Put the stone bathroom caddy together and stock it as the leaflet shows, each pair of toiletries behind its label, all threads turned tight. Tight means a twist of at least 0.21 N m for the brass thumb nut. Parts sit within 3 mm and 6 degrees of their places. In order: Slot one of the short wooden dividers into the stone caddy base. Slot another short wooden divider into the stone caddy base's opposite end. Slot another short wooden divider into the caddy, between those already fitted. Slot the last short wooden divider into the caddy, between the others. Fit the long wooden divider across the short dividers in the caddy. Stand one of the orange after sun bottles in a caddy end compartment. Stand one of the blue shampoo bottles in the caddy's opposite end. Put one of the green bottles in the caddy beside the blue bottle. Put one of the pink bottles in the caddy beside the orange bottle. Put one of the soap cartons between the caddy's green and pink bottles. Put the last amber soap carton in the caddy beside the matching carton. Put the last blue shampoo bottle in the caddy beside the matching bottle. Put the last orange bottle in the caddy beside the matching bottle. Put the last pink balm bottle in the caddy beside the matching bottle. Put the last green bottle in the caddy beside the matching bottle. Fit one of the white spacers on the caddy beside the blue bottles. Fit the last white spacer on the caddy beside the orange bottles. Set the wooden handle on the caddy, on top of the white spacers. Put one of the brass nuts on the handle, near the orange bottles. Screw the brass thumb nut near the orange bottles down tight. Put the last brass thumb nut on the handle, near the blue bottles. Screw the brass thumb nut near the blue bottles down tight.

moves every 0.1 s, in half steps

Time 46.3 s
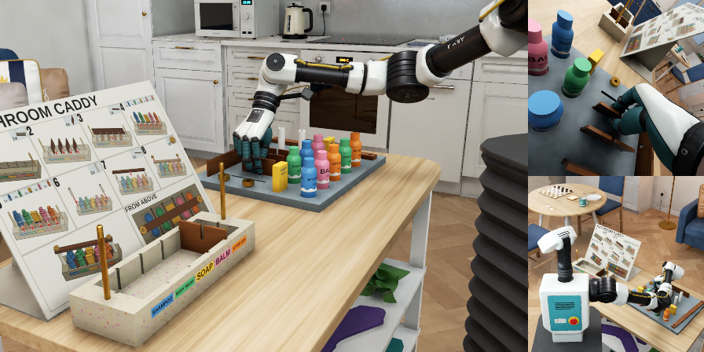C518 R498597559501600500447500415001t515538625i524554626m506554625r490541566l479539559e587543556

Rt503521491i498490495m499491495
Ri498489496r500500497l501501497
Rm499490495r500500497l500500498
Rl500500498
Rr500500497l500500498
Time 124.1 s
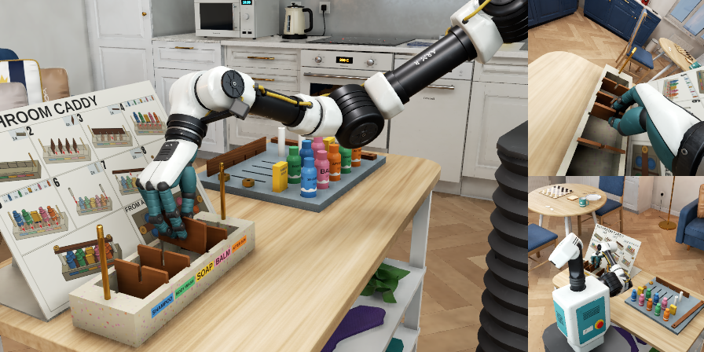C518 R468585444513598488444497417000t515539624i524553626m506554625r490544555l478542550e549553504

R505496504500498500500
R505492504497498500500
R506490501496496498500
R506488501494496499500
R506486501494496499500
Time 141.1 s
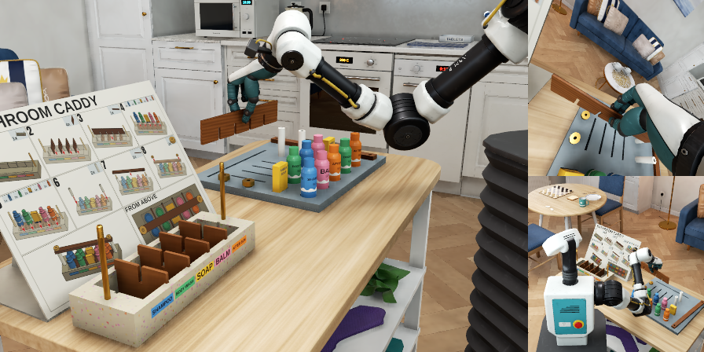C518 R490563546492600506423490562000t515539624i524553625m506554625r490543556l478542551e580564531

R509468440503504500500
R507474454
R505486474
hold
hold
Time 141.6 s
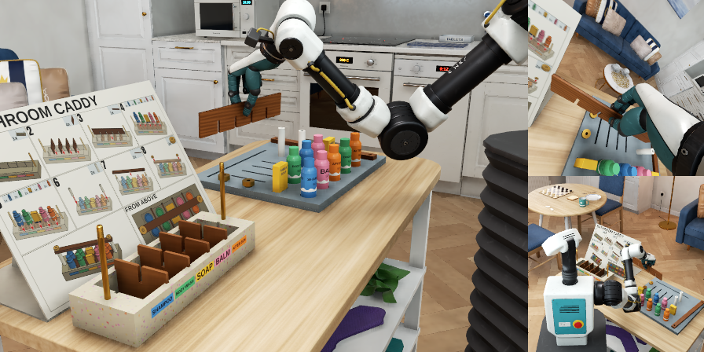C518 R490558537492599507424490564000t515539624i524553625m506554625r490543556l478542551e575565519

hold
hold
B500500504
R504498495501500502500 B500500516
B500500533
B500500549
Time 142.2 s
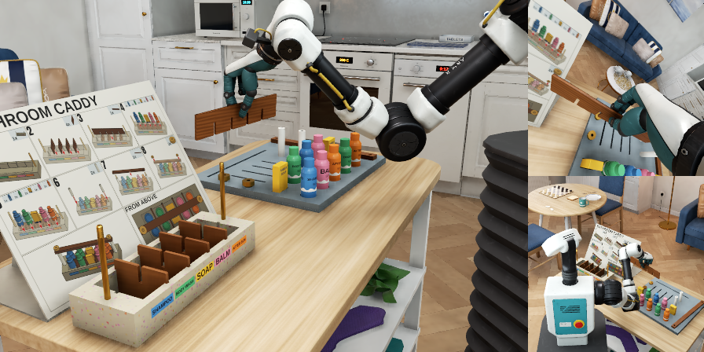C518 R487558530491599506421489561000t515539624i524553625m506554625r490543556l478542551e573565516

B500500561
R501500494 B500500570
B500500570
B500500566
B500500557
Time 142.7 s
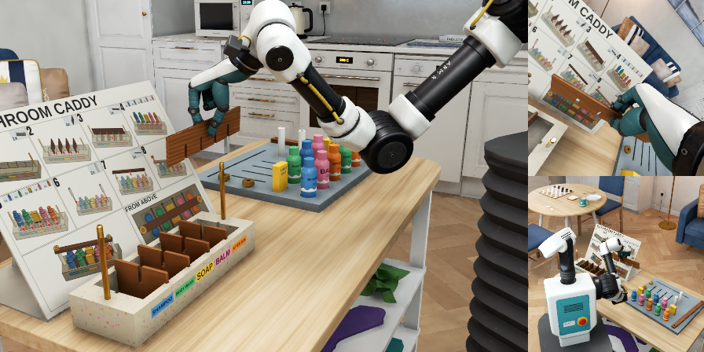C518 R474558490490599504409489541000t515539624i524553625m506554625r490543556l478542551e561565497

B500500543
B500500525
hold
hold
hold
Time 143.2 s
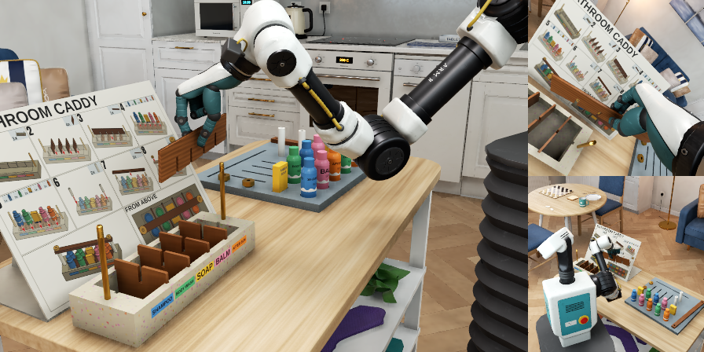C518 R472558476489599503406489533000t515539624i524553625m506554625r490543556l478542551e558565490

hold
hold
R497504490500502500500
R490510477
R480518458501504504500
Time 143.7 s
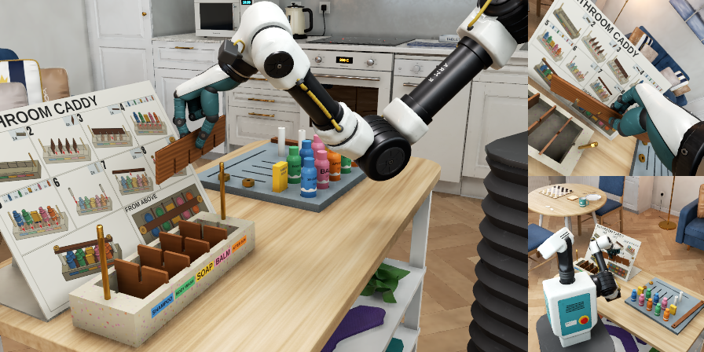C518 R471559475490599503407489534000t515539624i524553625m506554625r490543556l478542551e558565487

R475524441502504506500
R474530421505508506500
R479534408506510508500
R493540397505512509500
R509540397505512509500
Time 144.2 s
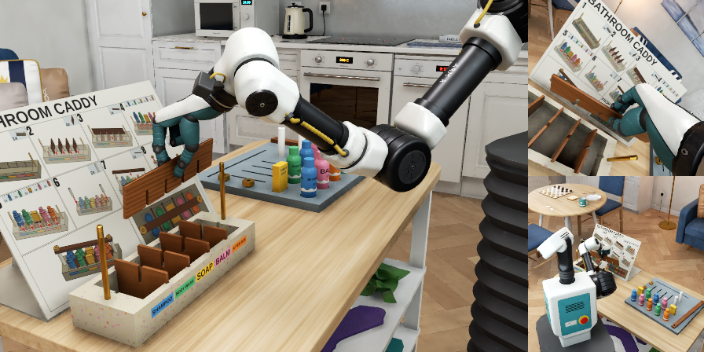C518 R465566456485599507410483541000t515539624i524553625m506554625r490543556l478542551e562564466

R520536408505508509500
R525534425503506508500
R522536450
R515534471
R507526489
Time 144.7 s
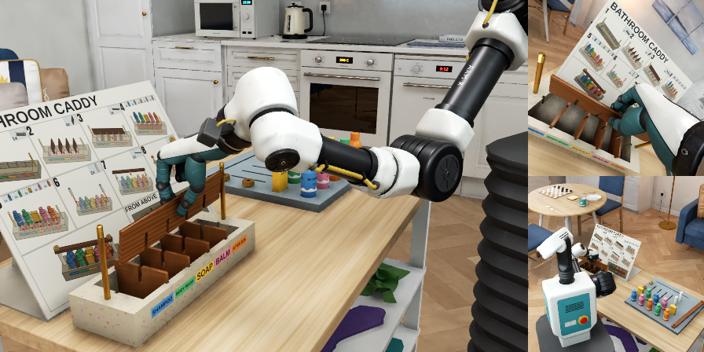C518 R468575440481598510413479545000t515539624i524553625m506554625r490543556l478542551e569565454

R505518496
R504508499
hold
hold
R503500498
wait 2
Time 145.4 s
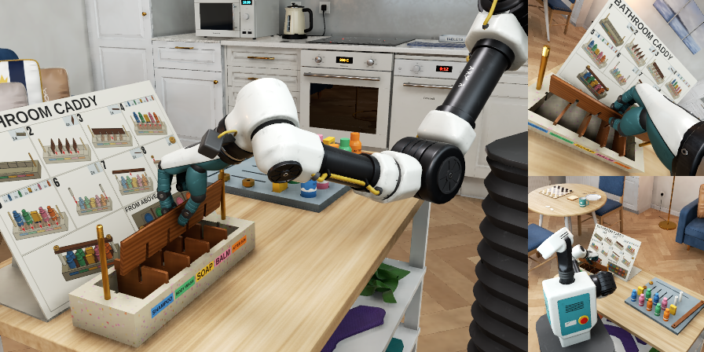C518 R468578439481598510413479545000t515539624i524553625m506554625r490543556l478542551e570565455

hold
hold
hold
R506500495
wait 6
Ri497489495m500492496
hold
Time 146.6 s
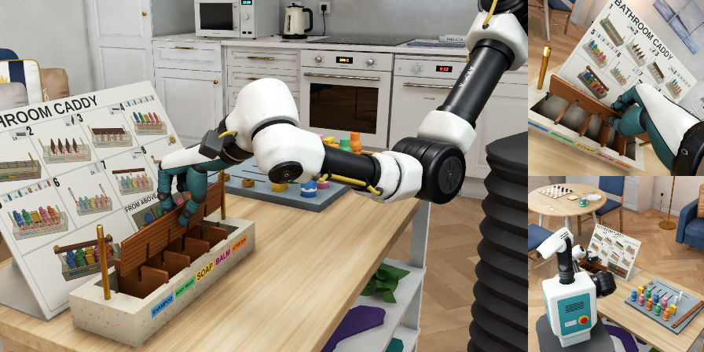C518 R469578439481598510413479545000t515539624i524553625m506554625r490543556l478542551e570565454

hold
R502502496502502503500
R501506494502504506500
R502508493502504509500
R504508495502504509500
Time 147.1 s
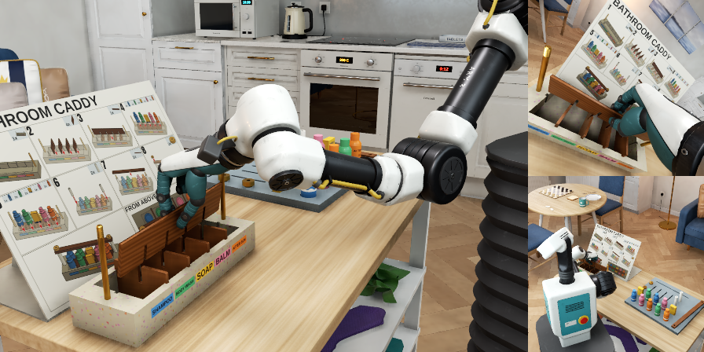C518 R468579438478597511415476547000t515539624i523553625m507554625r490543556l478542551e571566454

R504508495501504507500
R505508496
R508508497
R508504497
R508502497
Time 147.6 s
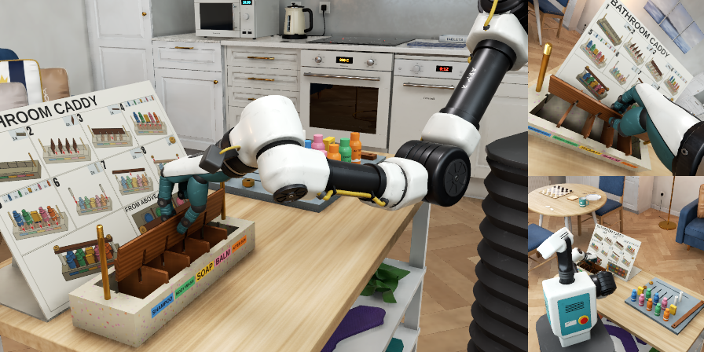C518 R468581438476596512417473549000t515539624i523553625m507554625r490543556l478542551e572566454

R508502497499498496500
R499506498495500486500
R490506503490500475500
R485508504492500473500
R488508504493500478500
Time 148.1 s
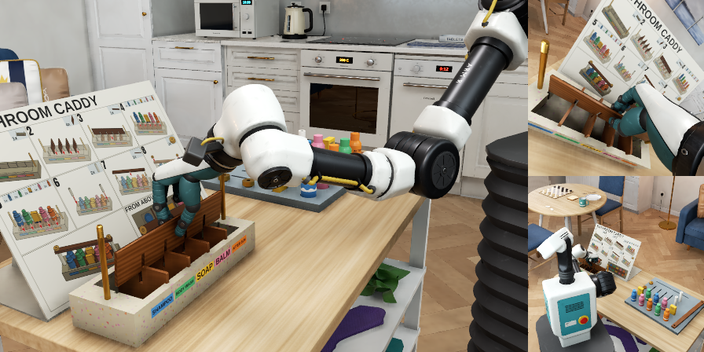C518 R467582438489599507414487550000t515539624i523553625m507554625r490543556l478542551e567562454

R499508498497500487500
R506504498
R506504495
R503502498
R503502498
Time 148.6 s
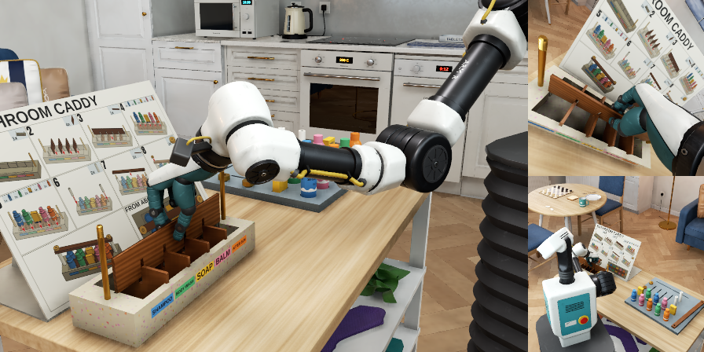C518 R467584438495600505414493550000t515539624i523553625m507554625r490543556l478542551e564560454

R508502497498498501500
R509504495
R506504495497500502500
R502506496497500502500
R500506500
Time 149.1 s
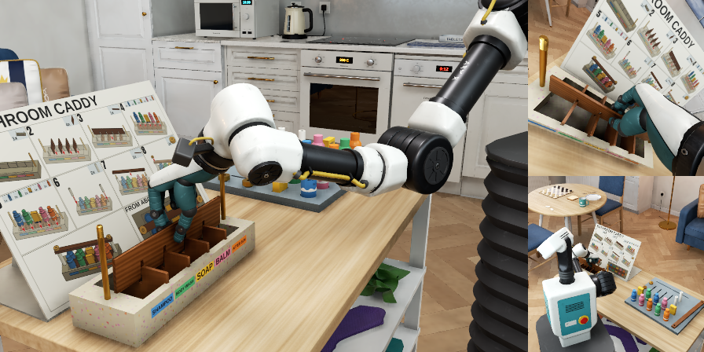C518 R467585438494600503414493550000t514539624i523553625m507554625r490543556l478542551e565561455

R500506500
R500504500
Rt503519493i498490496
R507500499
hold
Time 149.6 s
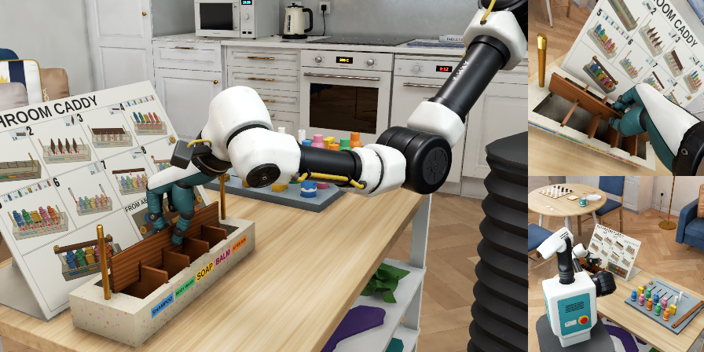C518 R466585438494600503414493550000t515539624i523553625m507554625r490543556l478542551e565561455

hold
hold
hold
hold
R504502499
R504504499
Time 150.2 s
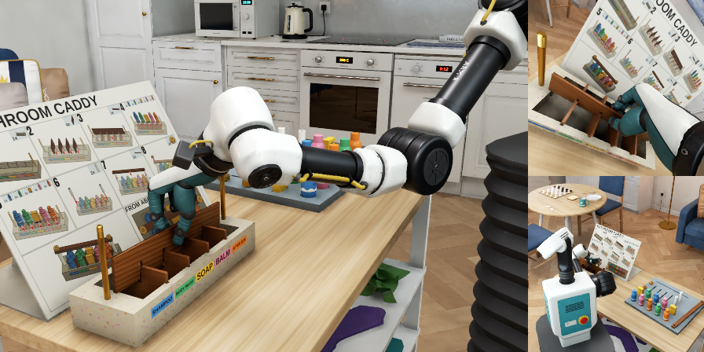C518 R466586438494600503414493550000t515539624i523553625m507554625r490543556l478542551e565562455

hold
R505504496
R503506498500498500500
R504506502t503518492m498491495
R504504502
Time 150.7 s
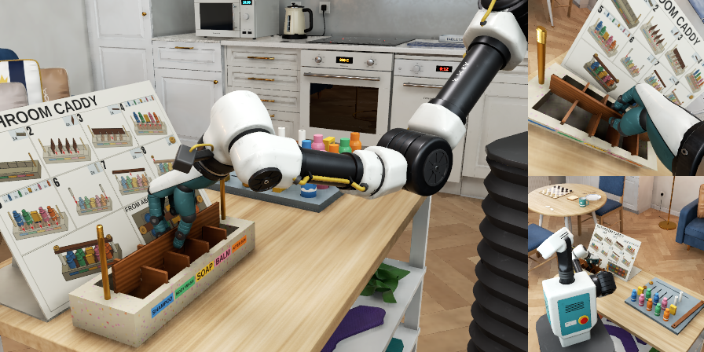C518 R466587438494600503413494549000t515539624i523553625m506554625r490543556l478542551e565562456

R504506499
R505510496
R506512498
R504512499
R504512499
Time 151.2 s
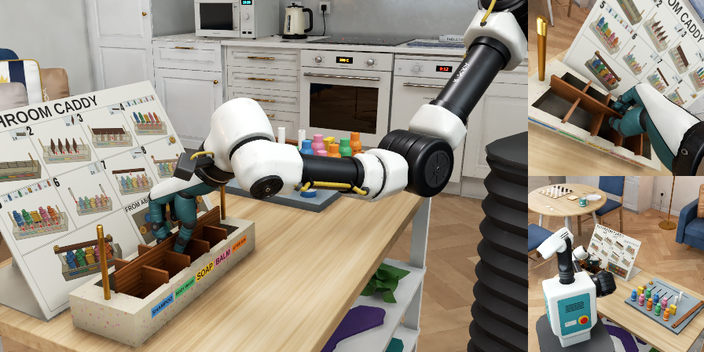C518 R467589438494600503413494549000t514539623i523553625m505554625r490543556l478542551e566563456

R504512499
R504512499
R504512499
R504510499
R504508499
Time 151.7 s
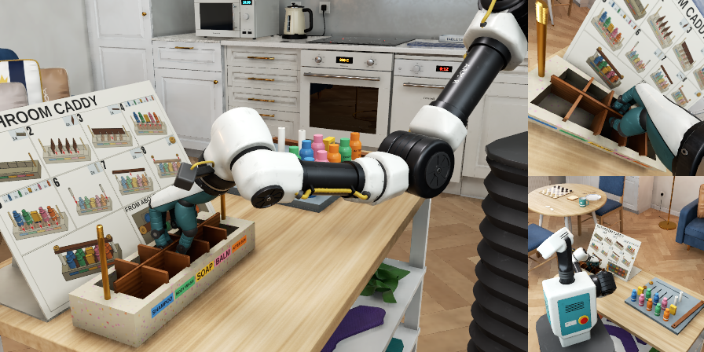C518 R466593438494600503413494549000t514539623i523553625m505554625r490543556l478542551e566563456

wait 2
Rt503515494i499491496m500493497
Rt501507498i499496499m500497499
Rt500499500i500501500m500501500
Rt500497500i499503500m500503500
Rt500496500i500505500m500505500
Rt500494500i500509500m500506500r500498504l501498502
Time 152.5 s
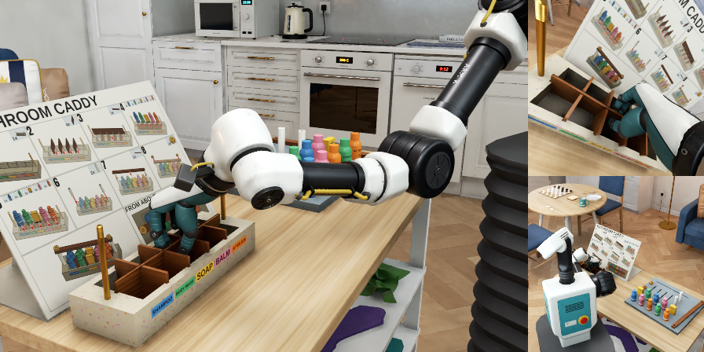C518 R466593438494600503413494549004t514536624i523555625m505556625r490543556l478542551e566563456

Rt500496501i500506500m501505500r500499503l500499503
R506498498t501498501r500498507l501498506
Rl500499504
Rr500500504
Rr500500502l500500502
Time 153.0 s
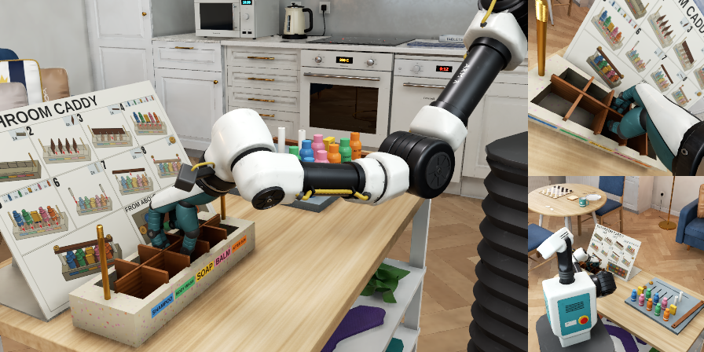C518 R467593438494600503413494549015t515532625i523562625m506562625r490541563l478540557e567563456

Rr500500502
hold
Rr500500502l500500501
R504494499
R503482498
R502468503l501499501
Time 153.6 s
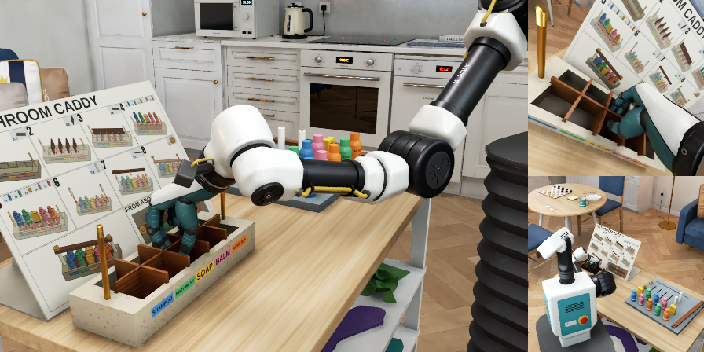C518 R466591438494600503413493550015t515532625i523562625m506562625r490541566l478540559e566563456

R501454512500496500500
R501448530500490500500
R495448555500480500500
R492454575499470498500
R490456581500464497500
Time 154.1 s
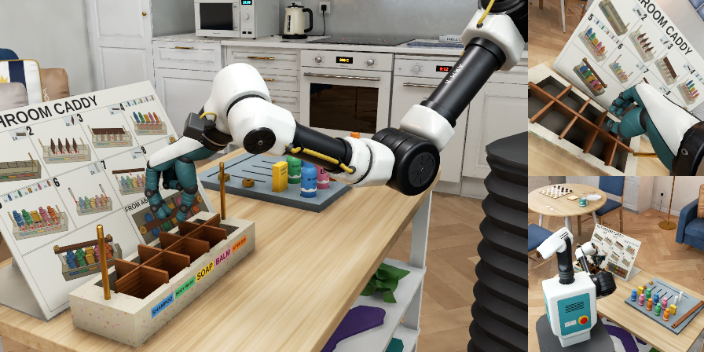C518 R465579450494600501407495536015t515532625i523562625m506562625r490541566l479539560e563564464

R490456579500462497500
R491458576502462499500
R492458575500464500500
R493460569499468498500
R495464562500474497500
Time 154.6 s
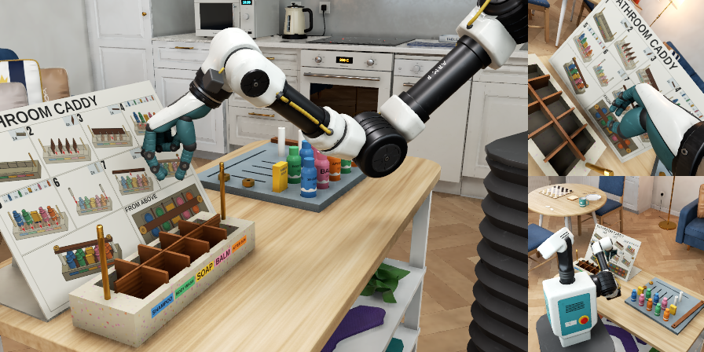C518 R461569469496600499400496506015t515532625i523562625m506562625r490541566l479539560e556564489

R497470551502480499500
R498478537500486500500
hold
hold
hold
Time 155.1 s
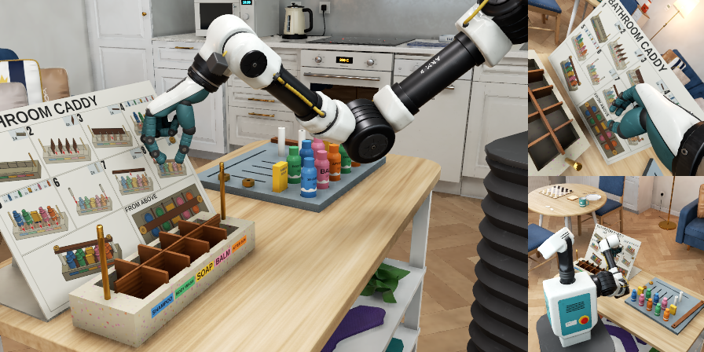C518 R461565476496600499400496498015t515532625i523562625m506562625r490541566l479539560e554560500

B500501499
B501504492
B503510482
B505516470
B507522459
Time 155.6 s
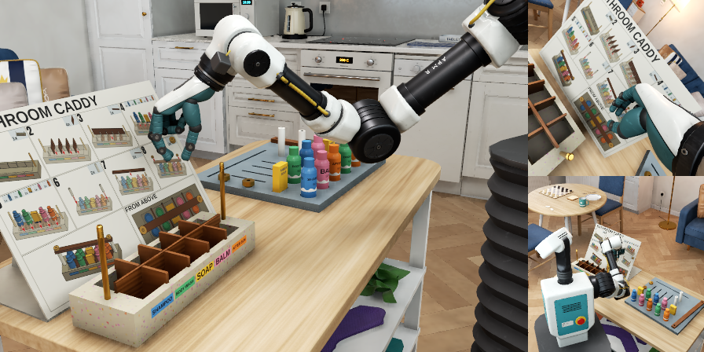C518 R463565483496600499400496504015t515532625i523562625m506562625r490541566l479539560e557560500

B509527449
B510532440
B512535432
B514539425
B515541421
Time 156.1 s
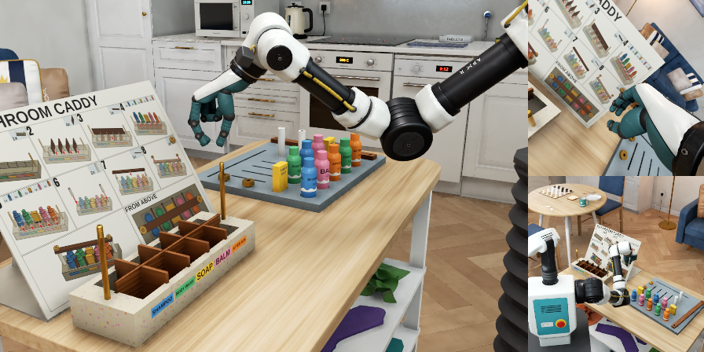C518 R477565504496600500403496524015t515532625i523562625m506562625r490541566l479539560e572560502

B515543418
B515543417
B515544416
R498504501 B513544418
B511543420
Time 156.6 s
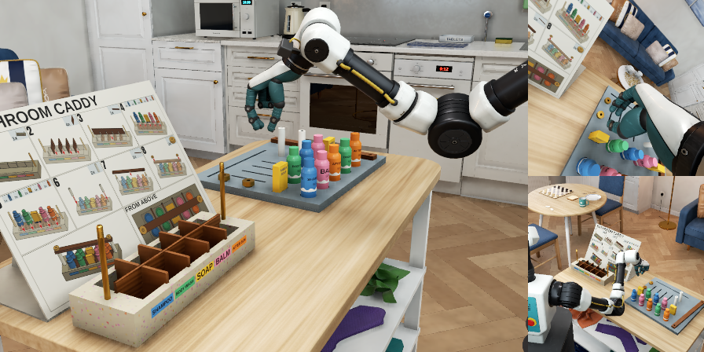C518 R505563528496600502416496554015t515532625i523562625m506562625r490541566l479539560e592560499

B511540425
B512535433
B512529442
B510525451
B508520461
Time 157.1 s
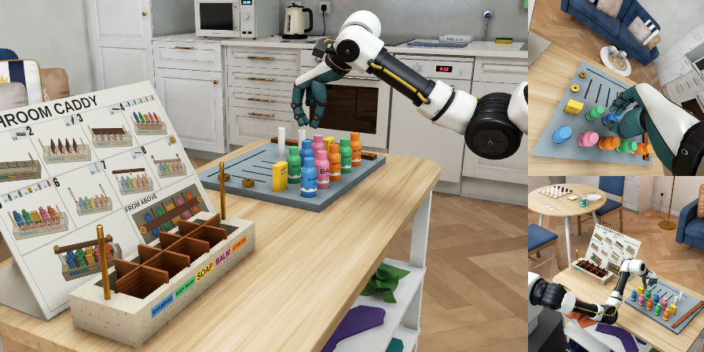C518 R528566543497600502429497571015t515532625i523562625m506562625r490541566l479539560e609559494

B506515471
B504509483
hold
hold
hold
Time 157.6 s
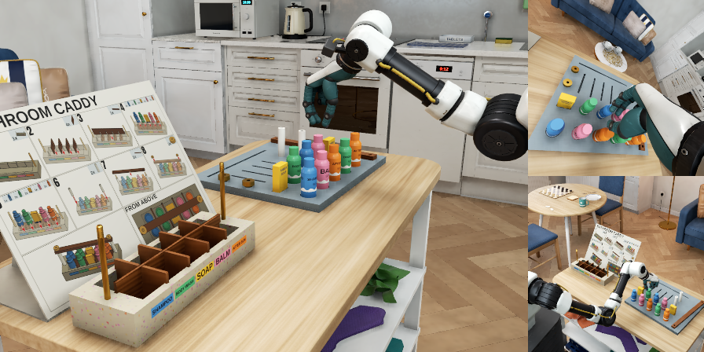C518 R533565545497600502433497574015t515532625i523562625m506562625r490541566l479539560e612559491

hold
hold
R511500507500496500500
R523502523500490500500
R536504540500484500500
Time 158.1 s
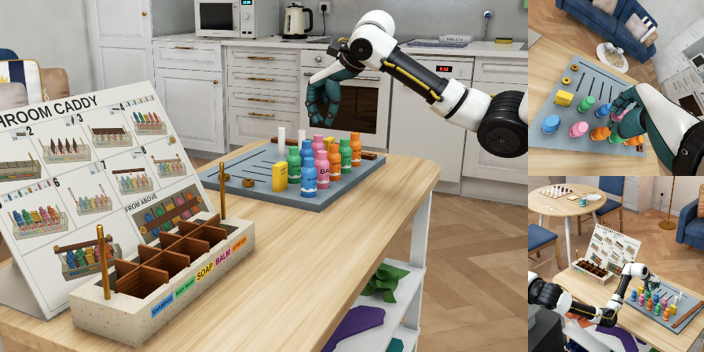C518 R535565547497600502429497571015t515532625i523562625m506562625r490541566l479539560e615558494

R545506551499476498500
R551506559499468498500
R555504564499464498500t500494500i501506500m500506500
R559504566500460497500t500491500i501509500m500509500
R559506566500460497500
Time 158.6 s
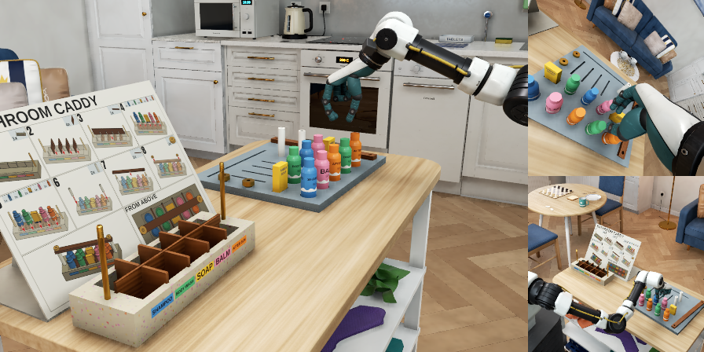C518 R547567562499600501413499550024t515528625i524567625m506567625r490541566l479539560e632547508

R558508564499464498500i500504500
R551514559500472500500
R539524543500480500500
R523532523500488500500
R512528509
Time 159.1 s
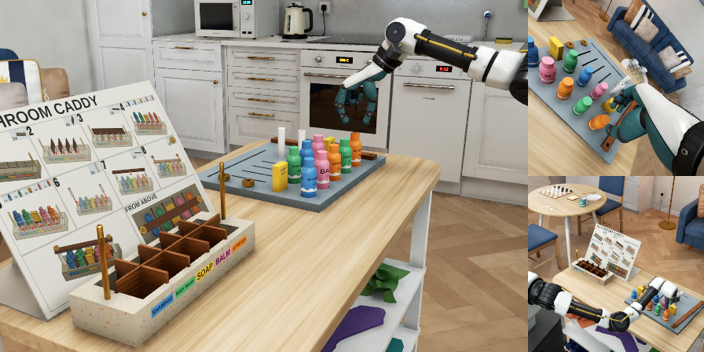C518 R557572575500600500404500529032t515523625i524571625m506571625r490541566l479539560e636539513

R506520501
R503510498
R502506496
hold
hold
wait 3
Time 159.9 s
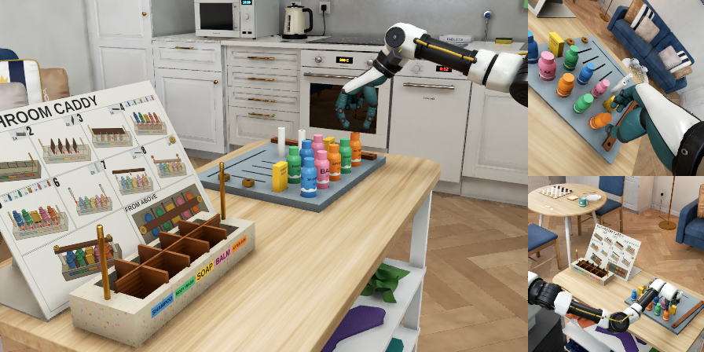C518 R558575575500600500404500529032t515523625i524571625m506571625r490541566l479539560e636540512

R503500498
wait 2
R502514496
R501528494
R501536494
R500530497
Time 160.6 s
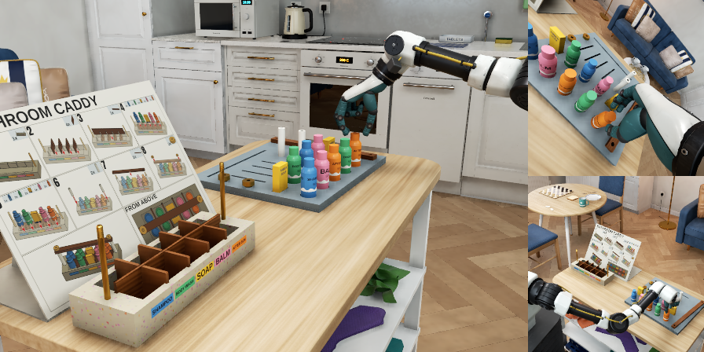C518 R558580575500600500404500529032t515523625i524571625m506571625r490541566l479539560e636542511

R500520497
hold
hold
Rt500507500i500495500m500495500
hold
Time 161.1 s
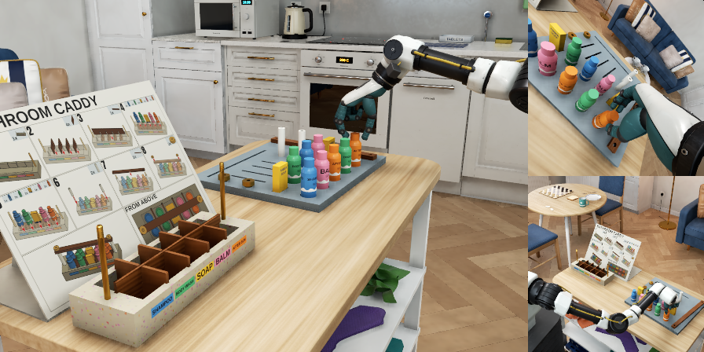C518 R558581575500600500404500529027t515526625i524568625m506569625r490541566l479539560e636543511

R503500498i500495500
Rt500505500i500495500m500495500
Rt500504500i500495500m500495500
Rt500505500i500495500m500495500
Rt500500499i499500500m500495500
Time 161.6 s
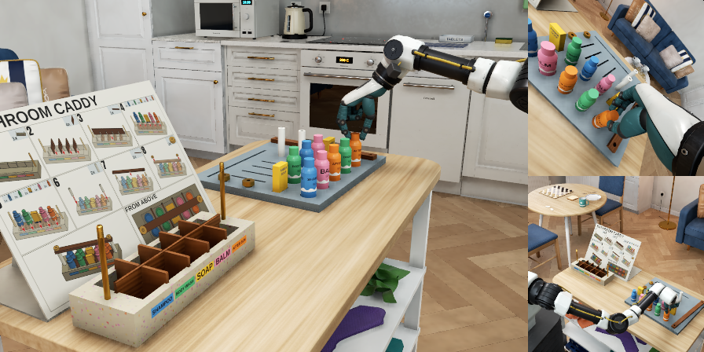C518 R558581575500600500404500529016t515531625i524563626m506562625r490541566l479539560e636543511

Rm500495500
Rt500505499i499496499m500499500
Rt501512498i500493499m500499499r500500498l500500499
Ri500494499r500500497l500500497
Rt501512497i499494498m500497498l501500497
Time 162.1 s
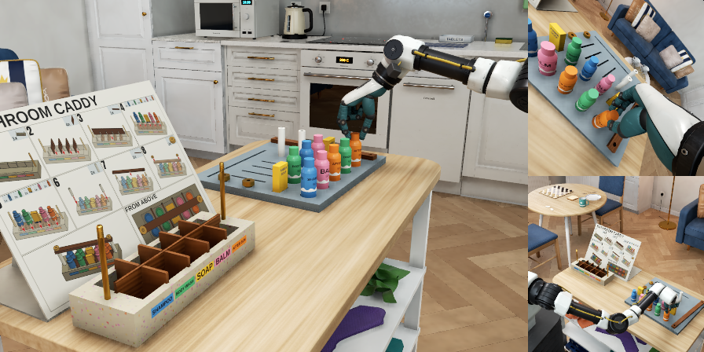C518 R558581575500600500404500529014t515533625i524563626m506561626r490541564l479539558e636543511

Ri499493498m500496498r500500497
Rr500500497l501501497
Rm500496498
Rt502511497i498492498r500500497
R502492496r500500497l500500498
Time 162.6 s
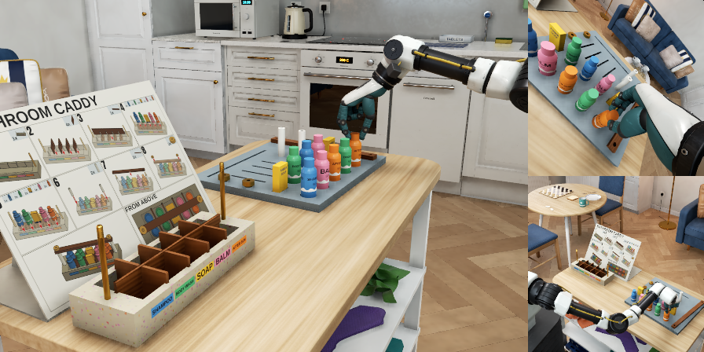C518 R558581575500600500404500529014t515533625i524563626m506560625r491541560l479540554e636543511

R502478496
R502458499r499501497l500500498
R502438499
R499420496t502512496l500501499
R498408494t502513496i498491497m500496498r500501499
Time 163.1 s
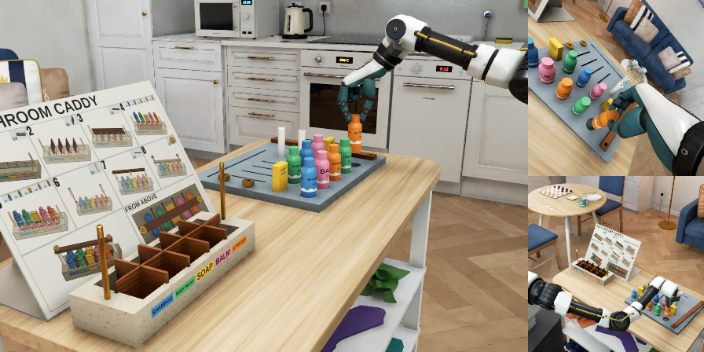C518 R558568575500600500404500529014t515533625i524563626m506560625r490541557l479540552e636539513

R484412489t502514495i498490496m500495498
R461428479r500501499l500501499
R433454466r500501499
R413478456t503514496
R401492448500498500500
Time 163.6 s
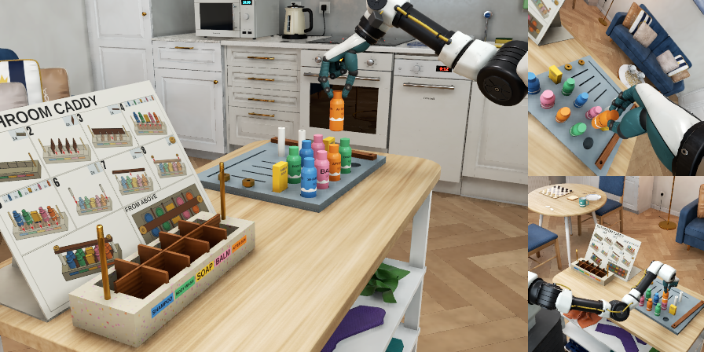C518 R543555568500600500404500529013t515533624i524562626m506560625r490543556l478542551e619537510

R399498442
R401498438
R403498434502498499500
R408500430
R411500425501498502500
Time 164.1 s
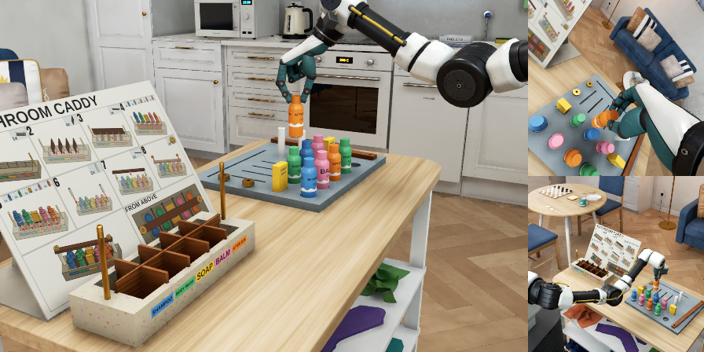C518 R518554553501600500404501527013t515533624i524562626m506560625r490543556l478542551e596535497

R415502420501498502500
R419500419
R422500413500498500500
R428502407500496500500
R432504403
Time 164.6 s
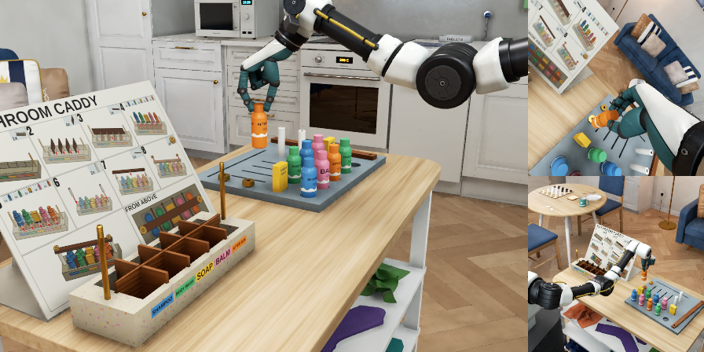C518 R497555532501600500403501525013t515533624i524562626m506560625r490543556l478542551e581533483

R437504400501498502500
R442502396501498502500
R448502394
R454502392500498500500
R460504390
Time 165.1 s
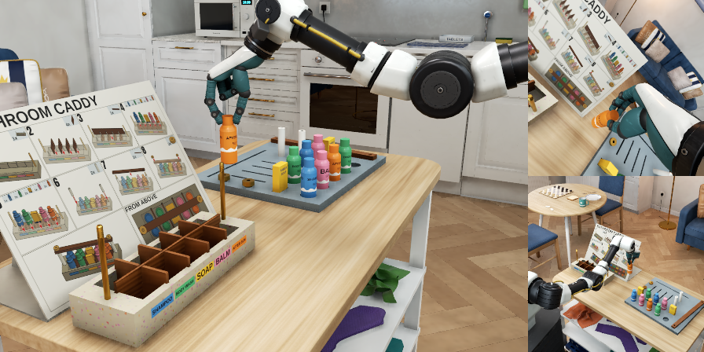C518 R483555506500600500403500523013t515533624i524562626m506560625r490543556l478542551e573535467

R466504387500498500500
R469504385500498500500
R473502384
R479504385500498500500
R485508393
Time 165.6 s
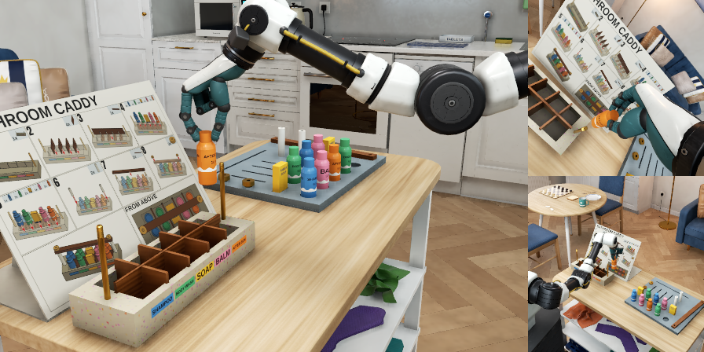C518 R476556478500600500402500522013t515533625i524562626m506560625r490543556l478542551e569537449

R489514407500498500500
R493520429
R498530456m500497499
R500532477
R501524492
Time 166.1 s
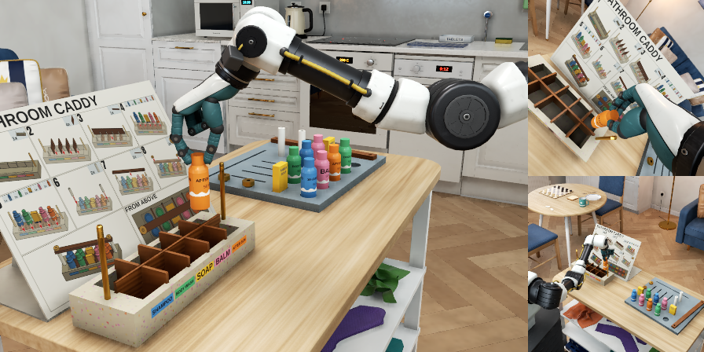C518 R474562465500600500402500521013t515533624i524563626m506560625r490543556l478542551e570541439

R500512497
R502506499
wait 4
R502500499
hold
R502500499
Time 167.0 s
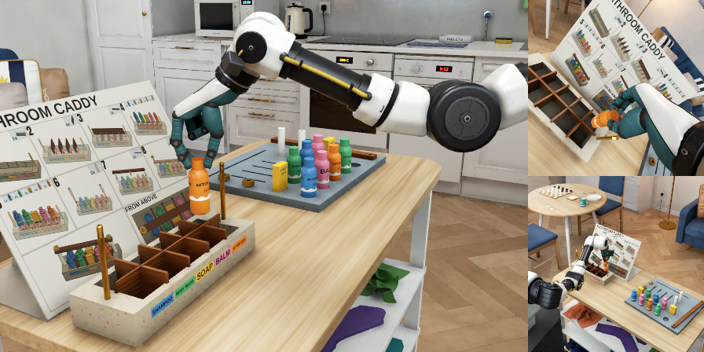C518 R474564465500600500402500521013t515533624i524563626m506560625r490543556l478542551e570541439

hold
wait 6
R499508496498502501500
R498520494498506501500
R501538494
R502548496501502502500
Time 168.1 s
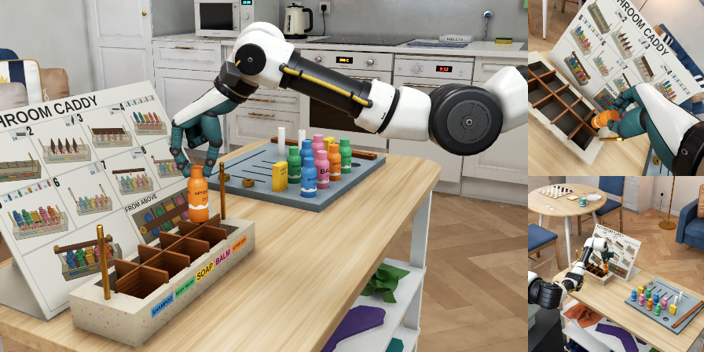C518 R474569464500600499403500524013t515533624i524563626m506560625r490543556l478542551e571542439

R503554498
R502550499
R502540499
R500528497t501511497i499492498m500497499
R500514497t500504499i500497499m500499499
